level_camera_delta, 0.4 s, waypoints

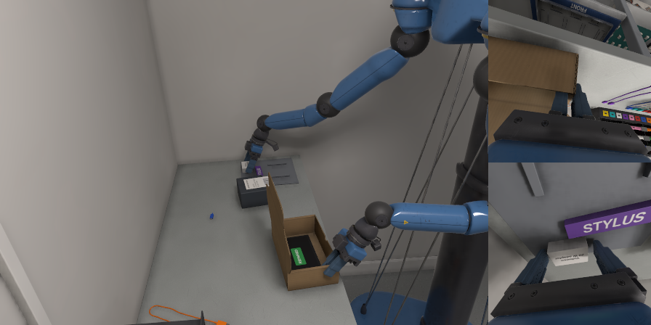R -48 859 1509, -40 91 -3, 7 0 -100, 86. L 184 824 797, -61 79 -8, 13 0 -99, 13. Base. Camera 885, -4 49 87, 100 8 0

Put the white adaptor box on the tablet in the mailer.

R500501500501500500492 L500504499500500500497
